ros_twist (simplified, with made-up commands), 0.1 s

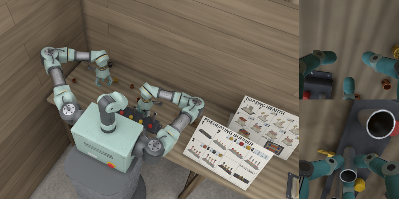R 387 -36 950, 2 0 -100, -98 18 -2, 17, tips 0 -17 146, 14 8 146, -14 7 147. L 445 300 990, 0 0 -100, 77 64 0, 44, tips 0 30 146, 26 -15 146, -26 -15 147. Base. Camera -393 -288 2232, 56 17 -81, 41 -90 10

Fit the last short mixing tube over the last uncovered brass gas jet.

right_twist: {linear: {x: -0.002, y: -0.003, z: -0.022}, angular: {x: 0.00, y: 0.00, z: 0.00}}
right_gripper: {position: 0.002}
right_thumb: {thumb_x: 0.000, thumb_y: 0.000, thumb_z: 0.000}
right_index: {index_x: 0.000, index_y: 0.000, index_z: 0.000}
right_middle: {middle_x: 0.000, middle_y: 0.000, middle_z: 0.000}
left_twist: {linear: {x: 0.000, y: 0.000, z: 0.000}, angular: {x: 0.00, y: 0.00, z: 0.00}}
left_gripper: {position: 0.044}
left_thumb: {thumb_x: 0.000, thumb_y: 0.000, thumb_z: 0.000}
left_index: {index_x: 0.000, index_y: 0.000, index_z: 0.000}
left_middle: {middle_x: 0.000, middle_y: 0.000, middle_z: 0.000}
cmd_vel: {linear: {x: 0.000, y: 0.000}, angular: {z: 0.00}}
